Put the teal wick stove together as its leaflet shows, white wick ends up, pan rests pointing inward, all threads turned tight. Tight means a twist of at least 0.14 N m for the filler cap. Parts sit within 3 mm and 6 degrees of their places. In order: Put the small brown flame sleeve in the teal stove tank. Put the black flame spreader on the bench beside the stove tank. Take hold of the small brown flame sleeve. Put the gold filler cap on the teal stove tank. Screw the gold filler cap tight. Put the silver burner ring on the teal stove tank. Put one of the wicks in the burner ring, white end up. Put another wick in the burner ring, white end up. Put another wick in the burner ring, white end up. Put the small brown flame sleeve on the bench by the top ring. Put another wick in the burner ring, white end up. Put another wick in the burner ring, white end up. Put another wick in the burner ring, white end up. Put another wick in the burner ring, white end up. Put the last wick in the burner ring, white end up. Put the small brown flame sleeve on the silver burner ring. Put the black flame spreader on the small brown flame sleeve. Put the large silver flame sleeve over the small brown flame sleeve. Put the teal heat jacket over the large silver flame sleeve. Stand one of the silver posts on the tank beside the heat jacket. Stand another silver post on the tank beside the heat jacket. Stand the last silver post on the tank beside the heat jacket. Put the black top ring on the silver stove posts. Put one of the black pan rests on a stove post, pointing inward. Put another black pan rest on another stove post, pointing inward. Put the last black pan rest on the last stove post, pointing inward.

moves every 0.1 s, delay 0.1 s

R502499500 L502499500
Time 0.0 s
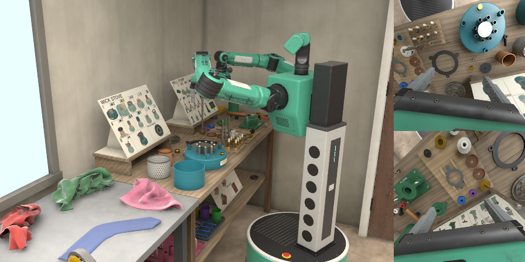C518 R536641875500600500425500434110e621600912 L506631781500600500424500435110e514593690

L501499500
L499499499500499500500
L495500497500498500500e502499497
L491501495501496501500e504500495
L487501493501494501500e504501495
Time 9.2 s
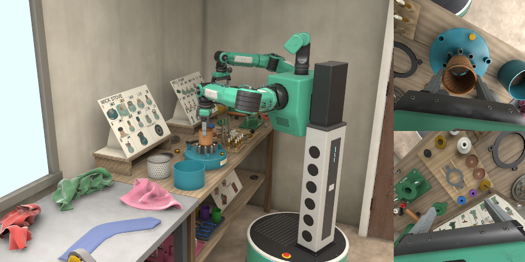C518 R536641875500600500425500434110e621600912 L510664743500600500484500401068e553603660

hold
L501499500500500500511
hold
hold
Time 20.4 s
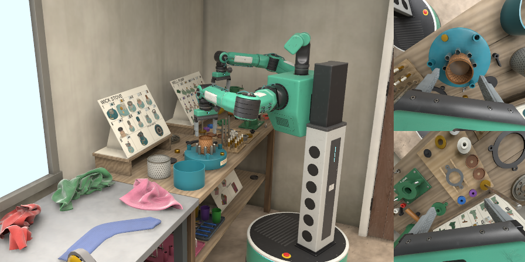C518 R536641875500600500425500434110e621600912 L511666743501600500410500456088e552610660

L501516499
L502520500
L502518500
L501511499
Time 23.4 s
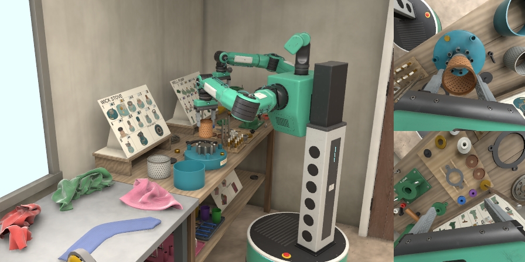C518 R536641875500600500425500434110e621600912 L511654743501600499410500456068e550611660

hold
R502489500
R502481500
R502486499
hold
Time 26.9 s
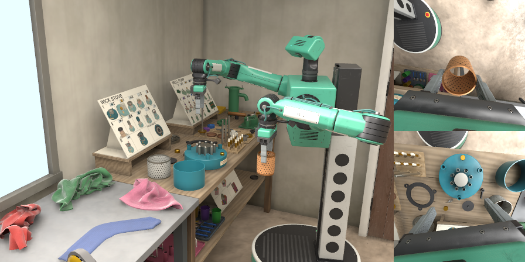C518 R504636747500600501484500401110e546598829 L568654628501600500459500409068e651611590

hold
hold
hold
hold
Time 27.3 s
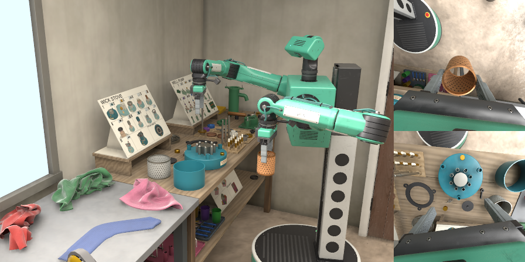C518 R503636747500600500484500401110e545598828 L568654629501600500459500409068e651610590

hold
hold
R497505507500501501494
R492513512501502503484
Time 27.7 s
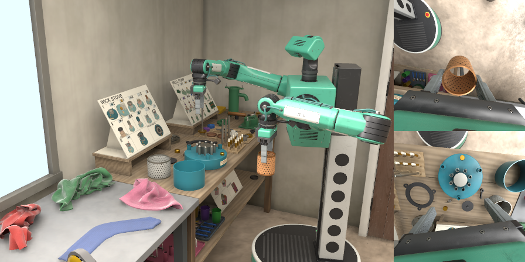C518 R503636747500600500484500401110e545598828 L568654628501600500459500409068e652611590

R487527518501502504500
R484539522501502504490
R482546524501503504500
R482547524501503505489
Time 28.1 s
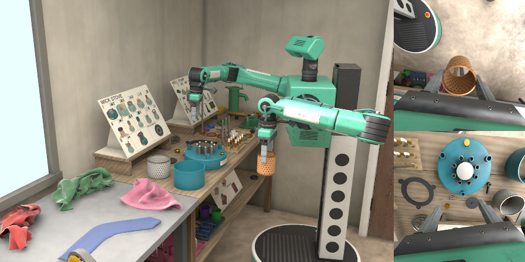C518 R497650755494600502480501402084e545603834 L568654628501600500459500409068e651611590

R483547523501503506500
R482547524502503506489
R481547525502503505500
R481546526501503505487
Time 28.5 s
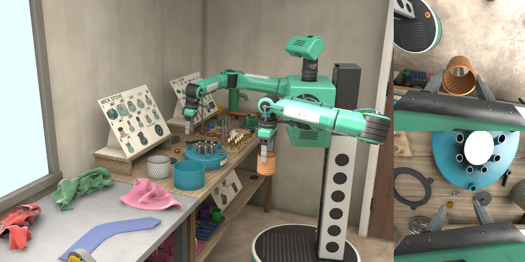C518 R488671765487599505476501403062e546614840 L568654628501600500459500409068e652611590

R480545527501503506500
R479542528501504506490
R480535526501503506500
R482528524501503506500
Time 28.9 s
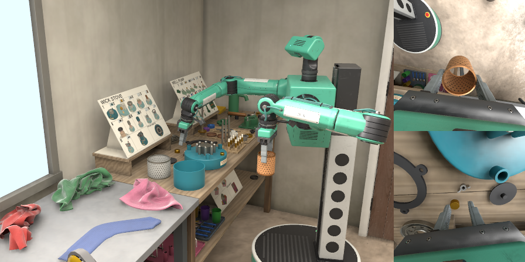C518 R478690776480598507471501404039e547624844 L568654629501600500459500409068e652611590

R490515515
hold
hold
R501498500
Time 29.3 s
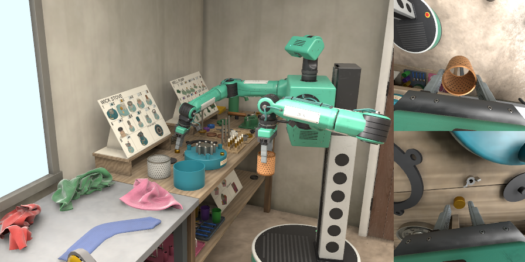C518 R474696781476597508469500405039e548628846 L568654628501600500459500409068e652610590

R500500501
R498505501500500501500
R497510502
R497513503
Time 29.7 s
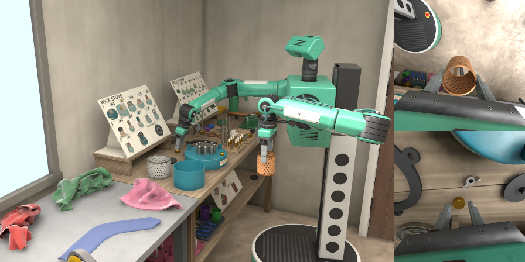C518 R474698781475597508469500405039e548628846 L568654628501600500459500409068e652611590

R497513503
R499508501
R500502501
R501499501
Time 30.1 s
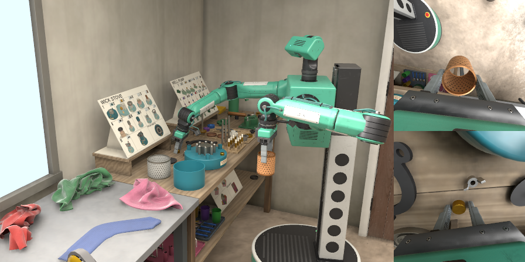C518 R472703782475596508469500405039e547631845 L568654628501600500459500409068e652611590

R501499501500500500461
hold
hold
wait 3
R505483499
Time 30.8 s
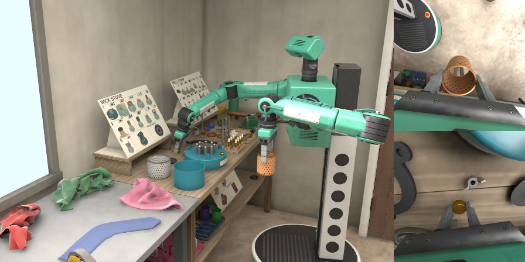C518 R472703782475597508469500405029e547631845 L568654628501600500459500409068e652611590

R510467497500499500500
R515461491500494499500
R520464485500488498500
R523468481500484498500
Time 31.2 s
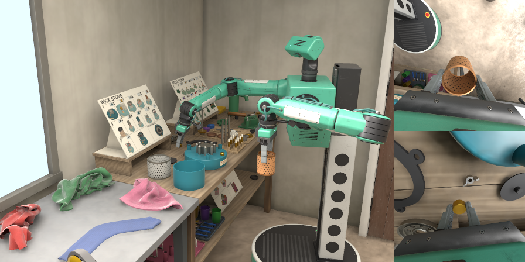C518 R476692780475597507472500404029e548625847 L568654628501600500459500409068e652610590

R526473479500482497500
R528477477500481497500
R528480477499481498500
R528483477499481498500
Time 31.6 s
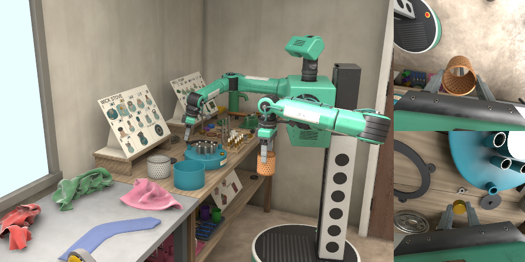C518 R487680771477597502499501400029e549619848 L568654628501600500459500409068e652611590

R527484477500481498500
R527486477500481499500
R528489477499480499500
R528491477499481499500
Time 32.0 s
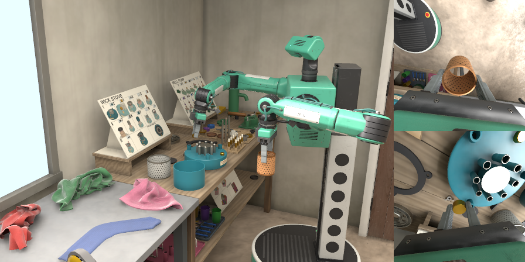C518 R498673761480598495527501404029e548616848 L568654628501600500459500409068e652610590

R528492477499481500500
R528494477499481501500e498497495
R528496477498481501500e497498492
R527499478498481500500
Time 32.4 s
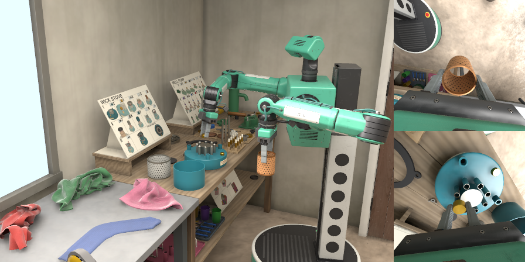C518 R510670750482598488554500416029e548615846 L568654628501600500459500409068e652611590

R527501478498481500500
R528503477498481502500
R528506477498481502500
R525510480499483502500
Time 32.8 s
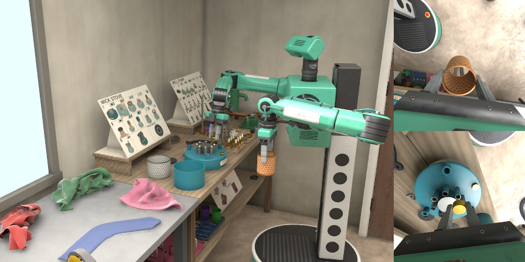C518 R522671740485597481576499435029e546616842 L568654628501600500459500409068e651610590

R521514483499486502500
R513521490499492501500
R506525497499497500500
R502517501
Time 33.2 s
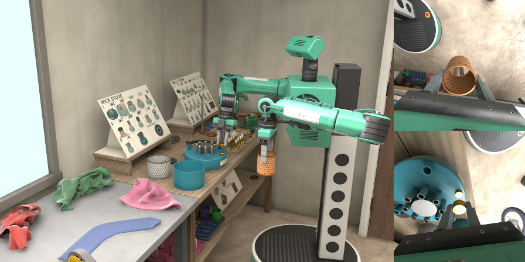C518 R531678733487597477588500452029e545621838 L568654628501600500459500409068e651610590

hold
hold
hold
R501502502
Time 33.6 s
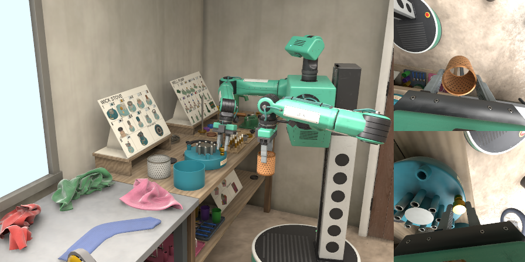C518 R531682733488596477588500453029e545623838 L568654628501600500459500409068e651610590

R501505503501500501500
R502506503
R502505502
R501505501
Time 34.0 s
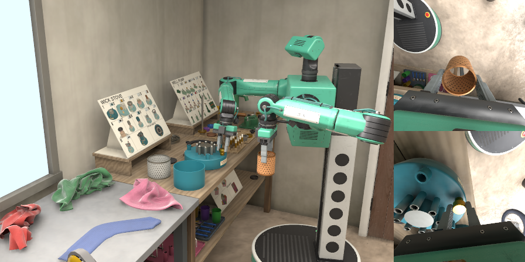C518 R531684734487597478588501453029e545624838 L568654628501600500459500409068e651610590

R501505501
R501503500
hold
R501500501
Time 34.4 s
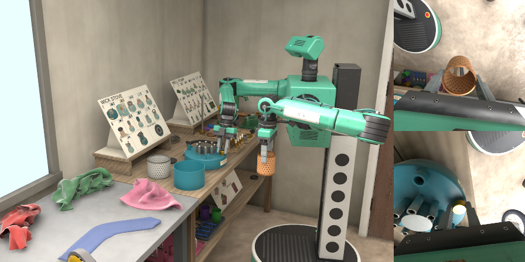C518 R531687734487597478588501453029e545625838 L568654628501600500459500409068e651610590

hold
R501500501500500500511
hold
hold
hold
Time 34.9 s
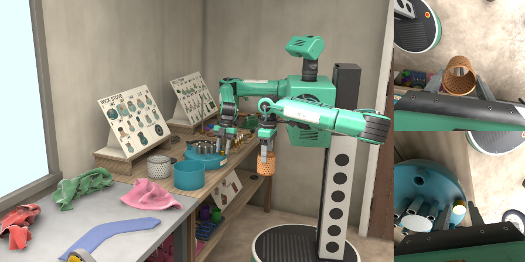C518 R531687734487597478588501453040e545626838 L568654628501600500459500409068e651610590

R501499501501500500500
R501499501506500497500
R501500501512500493500
R501500501514501491500
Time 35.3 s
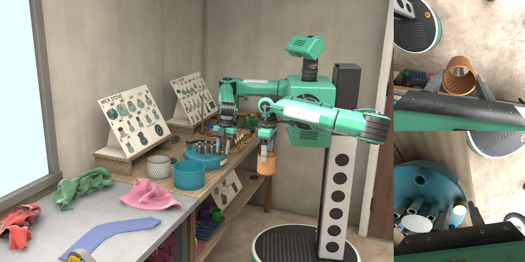C518 R531687734490598484588501453040e544625836 L568654629501600500459500409068e651610590

R502499501514501492500
R502499501509500495500
hold
hold
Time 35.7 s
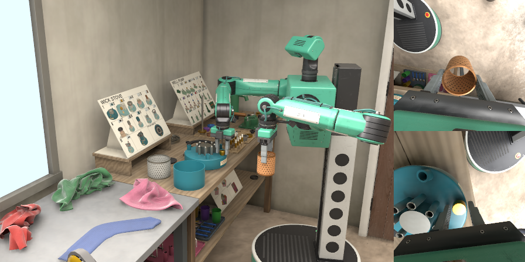C518 R531687734500600500588500452040e542621826 L568654628501600500459500409068e651610590

hold
R501499500500500501460
hold
hold
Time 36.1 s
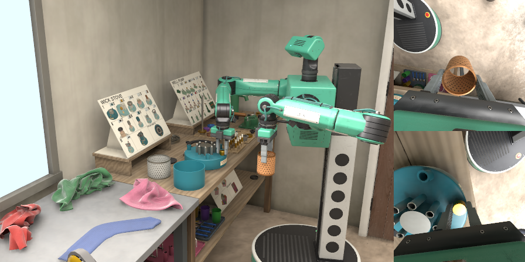C518 R531687734499600500588501452029e542621825 L568654628501600500459500409068e651610590

hold
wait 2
R501499501499522500500
R501499501499543500500
R501499501500551500500
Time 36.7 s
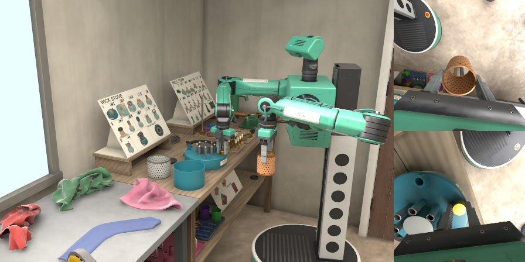C518 R531687734499600500575500434029e542621826 L568654628501600500459500409068e651610590

R501499501500552500500e500497500
R501499501499552500500
R501499501500552500500
R501499501499551500500
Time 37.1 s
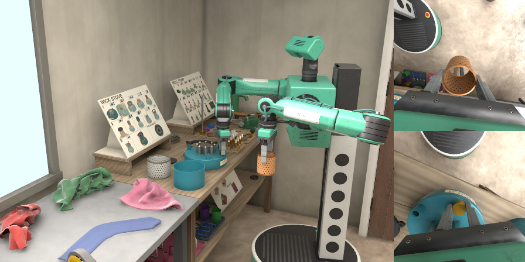C518 R531687734499600500507500400029e542620826 L568654628501600500459500409068e651611590

R501499501499552500500
R501499501500552500500
R501499501499551500500
R501499501499551500500
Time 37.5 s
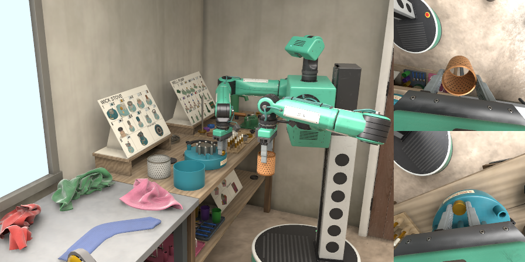C518 R531687734499600500434500425029e542621826 L568654628501600500459500409068e651611590

R501499501500552500500e500496499
R501499501500552500500
R501499500500551500500
R501499500500551500500
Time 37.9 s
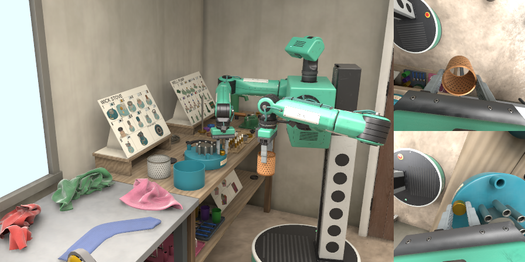C518 R531687734500600500400500493029e542620826 L568654628501600500459500409068e651612590

R501499500500552500500
R501499500500552500500
R501499501499552500500
R501499501499551500500
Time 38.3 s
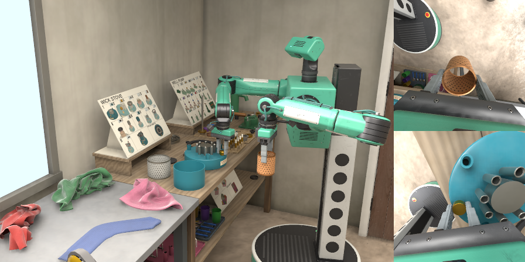C518 R531687734500600500424500565029e542620825 L568654628501600500459500409068e651611590

R501499501500552500500
R501499500500552500500
R501499500499552500500
R501499500499552500500
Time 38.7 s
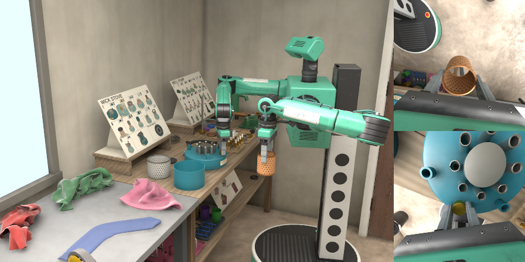C518 R531687734499600500492500600029e542620825 L568654628501600500459500409068e651611590

R501499501500552500500
R501499501499551500500
R501499501499551500500
R501499501500552500500
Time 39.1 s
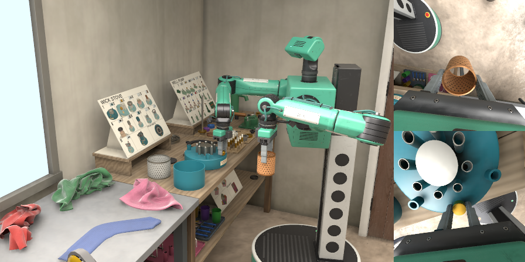C518 R531687734499600500565500576029e542620826 L568654628501600500459500409068e651611590

R501499501500548500500e500495499
R501499501500529500500 Le499496500
R501498501500510500500
hold
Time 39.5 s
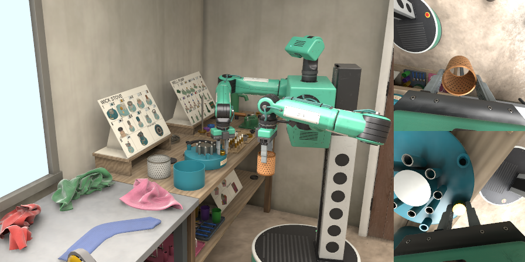C518 R531687734499600500595501530029e542618825 L568654628501600500459500409068e651611590

hold
R501498501500500500510
R501498501500500500507
hold
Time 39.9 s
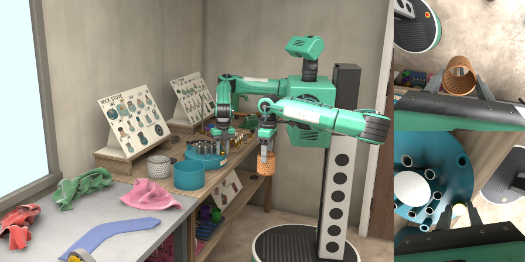C518 R531687734499600500595501530039e542618825 L568654628501600500459500409068e651610590

hold
R501500500500497500500
R501500500500479500500
R501499501500460500500
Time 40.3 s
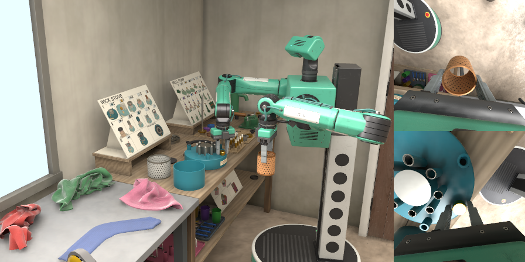C518 R531687734500600500593500536036e542618825 L568654628501600500459500409068e651610590

R501499501500452500500
R501499501500450500500
R501499501499450501500
R501499501499449501500
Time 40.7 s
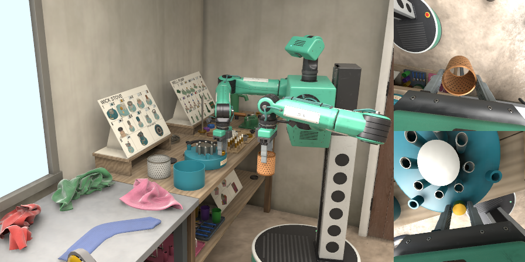C518 R531687734500600500546500589036e542619825 L568654628501600500459500409068e651610590

R501499501500450500500
R501499500500450500500
R501499500500450500500
R501499501500451501500
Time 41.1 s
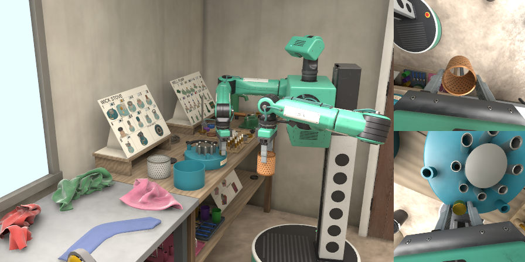C518 R531687734500600500472500596036e542620826 L568654628501600500459500409068e651610590

R501500501500450501500
R501500501500450500500
R501499501500450500500
R501499501500450500500
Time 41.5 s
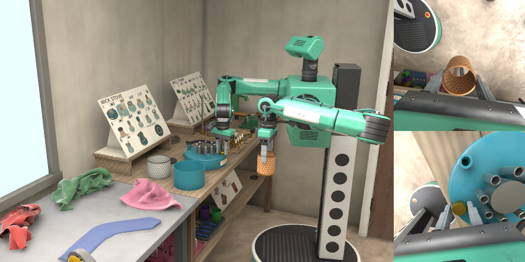C518 R531687734500600500413500550036e542620826 L568654628501600500459500409068e651610590

R501499501500450500500
R501499501500450500500
R501499501500450500500
R501499500500450500500
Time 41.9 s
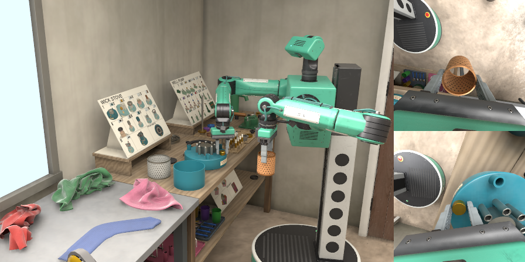C518 R531687734500600500403500477036e542621826 L568654628501600500459500409068e651610590

R501499500500450500500
R501499501500450501500
R501499501499450500500
R501499501500454500500
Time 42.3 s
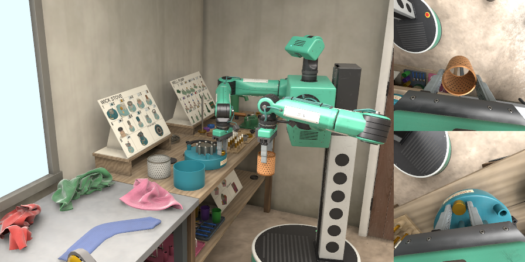C518 R531687734499600500446500416036e542621826 L568654628501600500459500409068e651610590

R501499501500471500500
hold
hold
R501499500500500500500
